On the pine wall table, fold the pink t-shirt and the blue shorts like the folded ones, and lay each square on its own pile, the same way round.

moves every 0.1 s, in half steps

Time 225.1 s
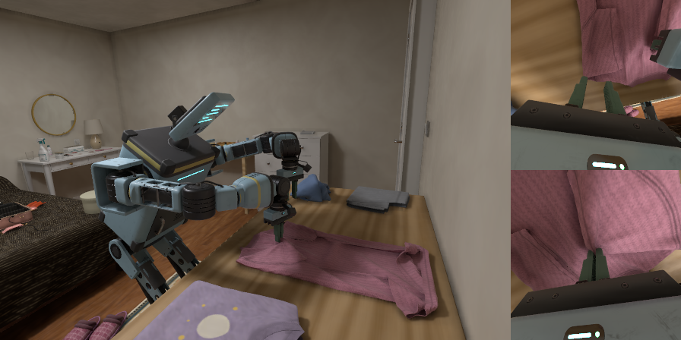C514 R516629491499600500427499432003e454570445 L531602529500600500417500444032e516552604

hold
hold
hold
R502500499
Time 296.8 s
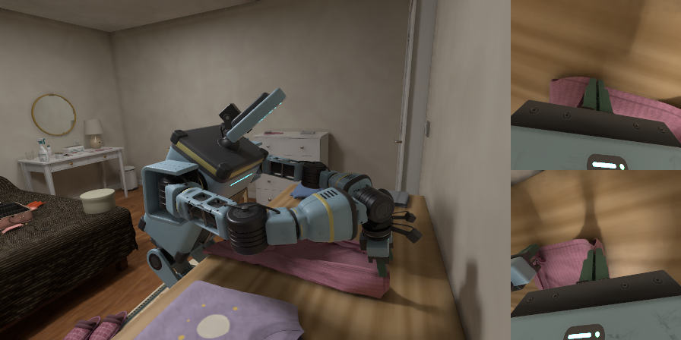C514 R580617416521597513460521411002e492572399 L606635460527596510462520410002e555575523

L500500500
hold
hold
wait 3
L499502496
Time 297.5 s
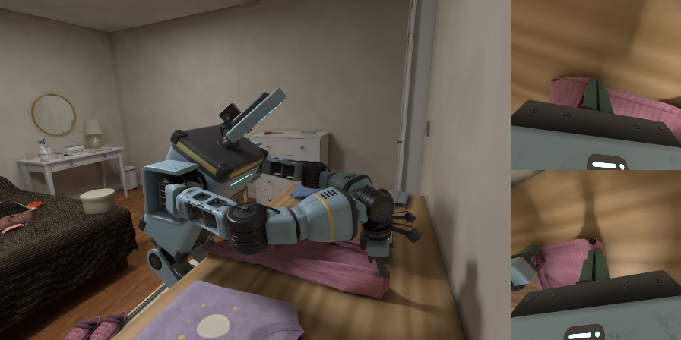C514 R580617416521597513460521411002e492572399 L606634460527596510462520410002e555575523

L497504493500500500508
L494502490
L496500489500500500513
L496498489
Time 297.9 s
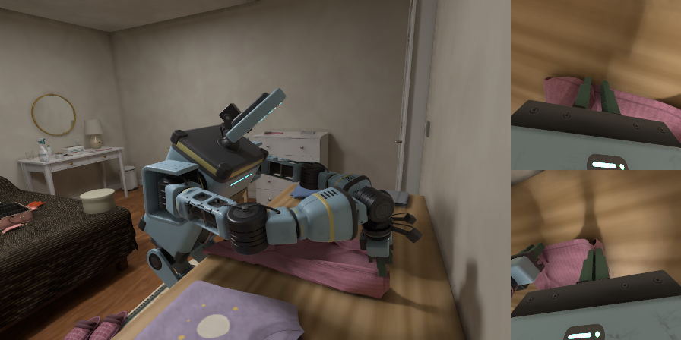C514 R580617416521597513460521411002e492572399 L605635458527596510462520410019e553575520

L494498490500500500509
L494498490
L496498489
hold
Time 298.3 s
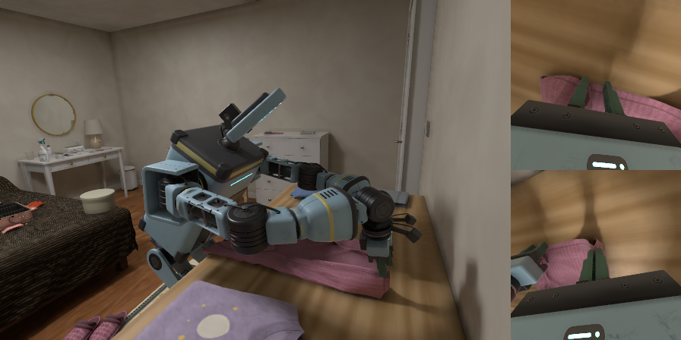C514 R580617416521597513460521411002e492572399 L604634456527596510462520410028e550575517

L499500498
hold
hold
hold
hold
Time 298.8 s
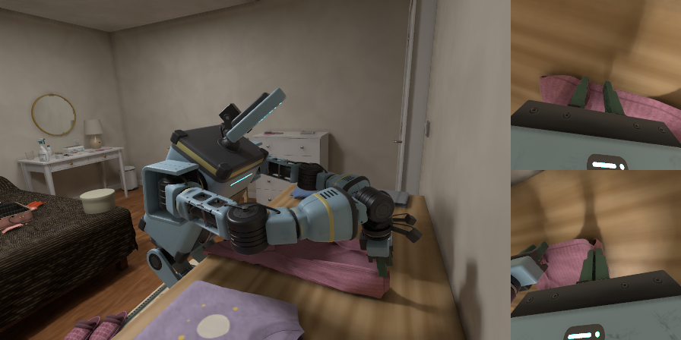C514 R580617416521597513460521411002e492572399 L603634456527596510462520410028e550575517

R500500500498500501500 L500490500498500501500
R501500502496500500500 L500478500
R501498504496500500500 L500470500496502501500
R501498504496500500500 L501468502494502502503
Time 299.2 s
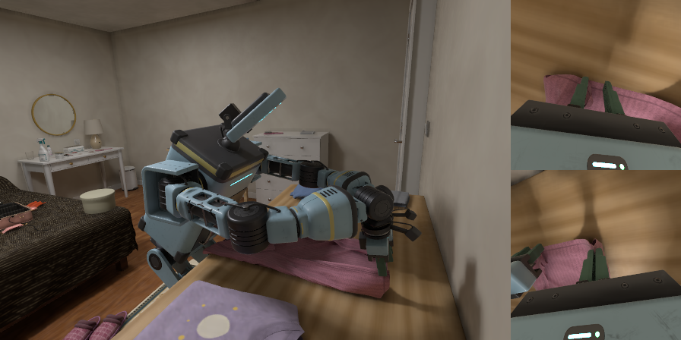C514 R580616416521597511460518410002e492572399 L603630456526596508461518410028e552573519

R503498503494502500500 L501466504494502502500
R505498507492502501500 L500464506495502504500
R508498514490502502500 L501462519492506507500
R512500519488502502500 L505458536488508509500e548480574
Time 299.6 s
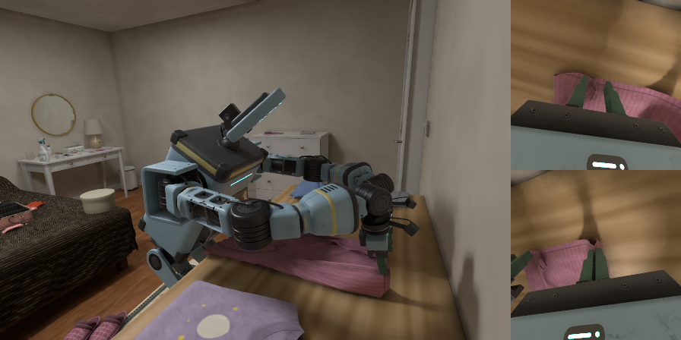C514 R581616418520598504458512410002e494570401 L604622458523597502457512410031e557570526

R517500528486502503500 L509458557487510511500e552482596
R520500535486502503500 L506460573485512512500e552490607
R519500538486502503500 L506466577485512512500e543498606
R520502540486502503500 L507470574488510513500e529498592
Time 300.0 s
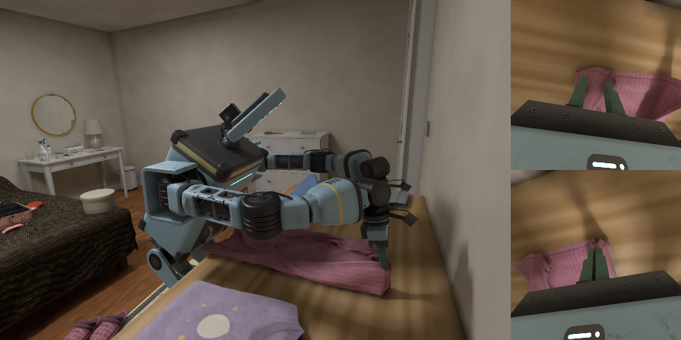C514 R585616426518598493457502410002e500568408 L606613474515598490450499414031e568567548

R522510541484502504500 L506480566492510514500e517502577
R523514543484504504500 L506482560494510513500e511500567
R523524543484504504500 L506488555496510512500
R520528542486502503500 L507488551495510510500
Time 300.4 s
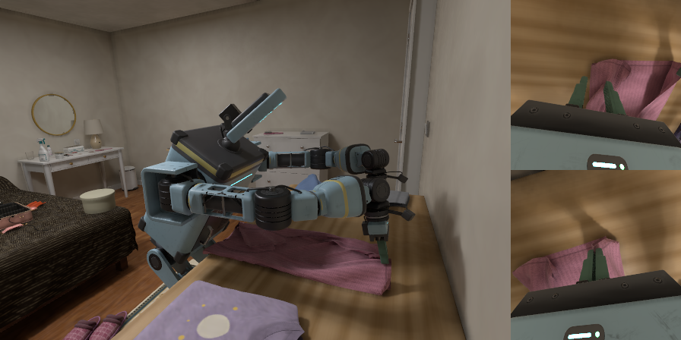C514 R590620435514597482455490411002e508568420 L607609486505599485444490418031e571568562

R518532536488502502500 L506492543495508510500
R515532528487502501500 L505496535497506510500
R512532525490502502500 L506500526498506507500
R510530522492502501500 L504500522
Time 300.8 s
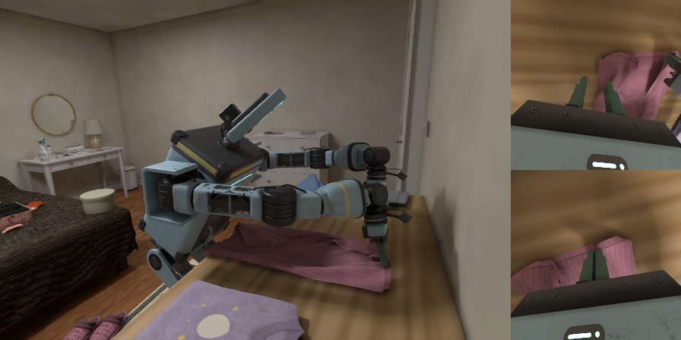C514 R593627441512596474454482413002e512571431 L608608493499598482440485421031e572569569

R509528518494500500500 L505500518499504503500
R506528515494500500500 L502500512499504503500
R504526509 L502500510499502503500
R505522507496502501500 L501500508499502503500
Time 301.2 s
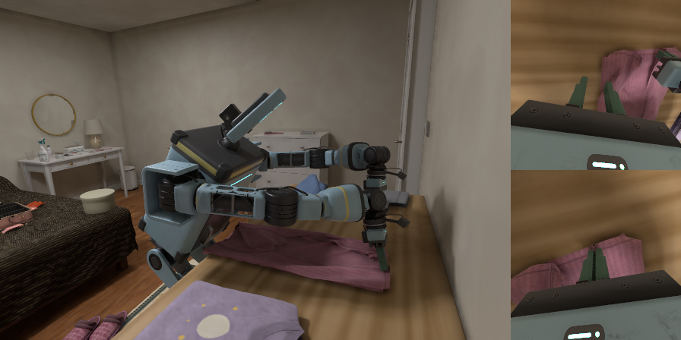C514 R594633444512595470453479414002e514574437 L609608496497598481439483423031e572569571

R504512505
hold
hold
hold
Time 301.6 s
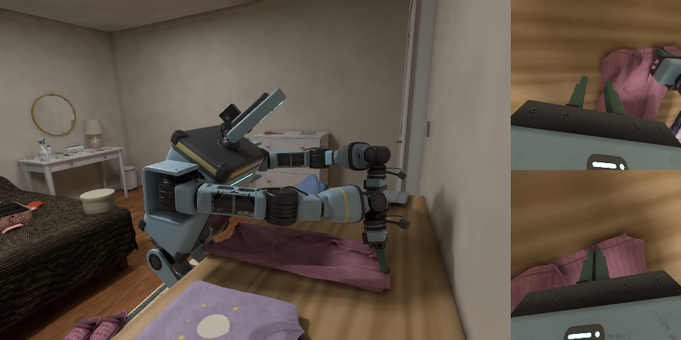C514 R595634444511595470453478415002e515575440 L609608496496598481439483423031e572569572

hold
R503502507
R503504514
R505506518
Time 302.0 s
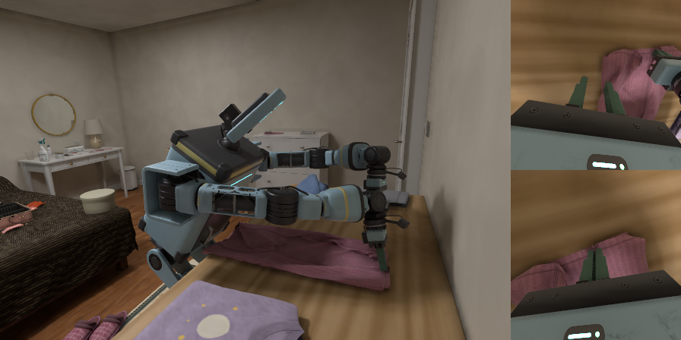C514 R595634446511595470453478415002e515575441 L609608496496598481439483423031e572569572

R507504512500500500510
R507500512500500500507
R506498510500500500512
R504498511
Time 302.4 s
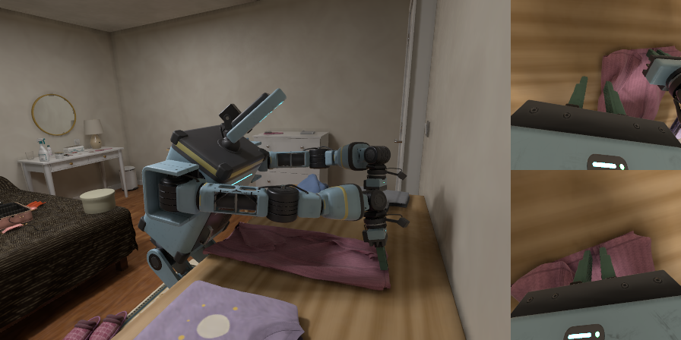C514 R597635449511595470453478414018e516576446 L609608496496598481439483423031e572569572

R504498511500500500513
R506498510
R506498510
R503498507
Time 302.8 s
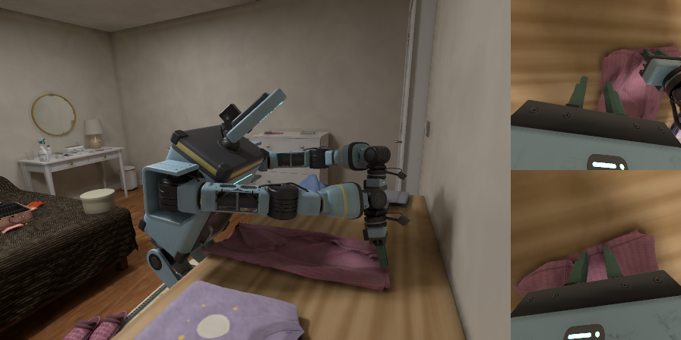C514 R598634451511595470453478414028e516575450 L609608496496598481439483423031e572569572

hold
hold
hold
R501494497 L500502500500502500500
R499486498500502500500 L500502500502506499500
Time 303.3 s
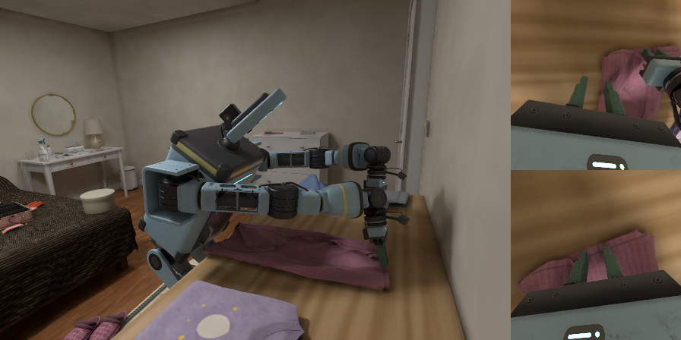C514 R598633451511595470453478415028e516575451 L609609496496598481438483424031e572569572

R500482500502504499500 L500500500502508499500
R500480500502504499500 L502500499502508499500
R499478498502504499500 L502500499502508499500
R499478498503506501500 L499502498502510499500
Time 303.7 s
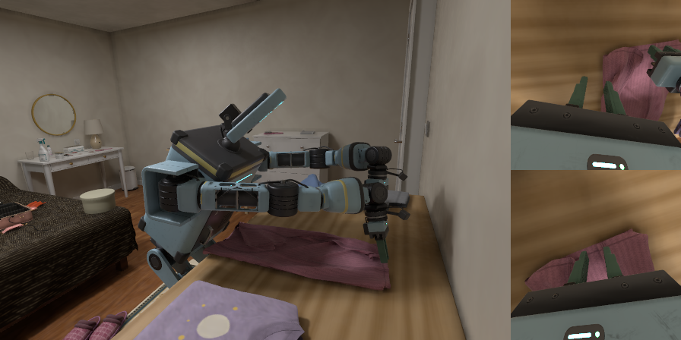C514 R598629451511595471450480416028e516573450 L609609496495598483433484428031e572569570

R497480499503506501500 L499502498502512499500
R497482499502506499503 L499502498504512499500
R498484494504510499500 L501502497504514499500
R498486494506514498500 L500504496504518499500
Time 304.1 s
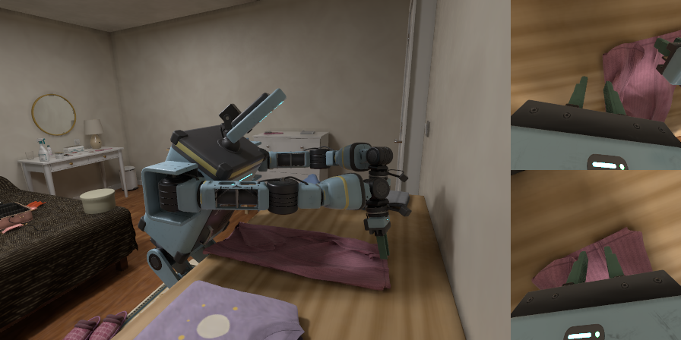C514 R597625450509596473444482419031e517571450 L609609496495599485426486435031e571569568

R495488493507520497500 L500506496506522498500
R494492490509526496500 L500506496505524496500
R492492484512530498500 L501508491505526496500
R490492480514532497500 L502510489507528495500e498490477
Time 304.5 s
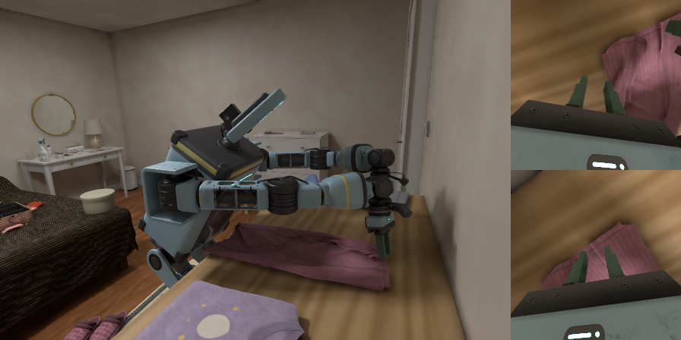C514 R596623448506597478429489430031e516569447 L609611494495599490414491449031e571569565

R487492477513534495500 L503512486507528495500
R486494473511534496500 L502514484507530495503
R485496472511534496500 L502516484507530495500
R486496473513534495503 L502516484505530496500
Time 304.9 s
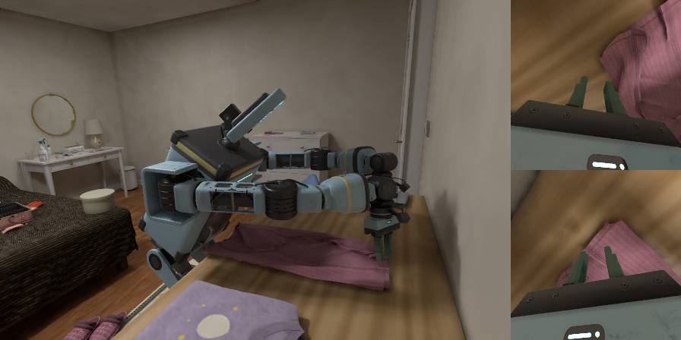C514 R593621442505599485413497450031e514569437 L610614491497600496405496469031e571568559

R486498473513534495500 L502516482505530496500
R488498475513534495500 L502518482507528495500
R490500478509534496500 L502516482505528496500
R490500480508534499500 L502514484503528497500
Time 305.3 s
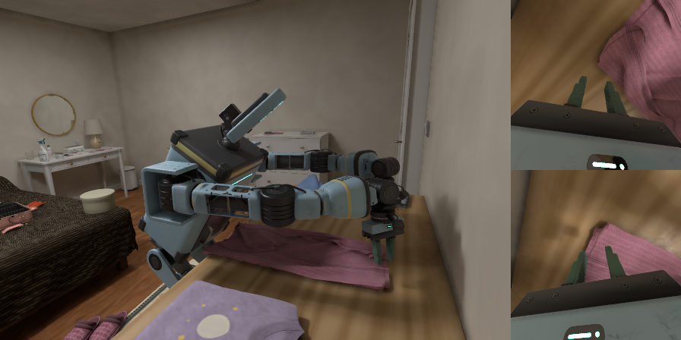C514 R590621437505600492404503474034e511570428 L610617487499600500400499491034e569569553

R492502484506534500500 L502514484501526497500
R494504483504534500500 L502516484499526498500
R494506485504532500500 L501516485500524500500
R494506485504530500500 L501514485500524500500
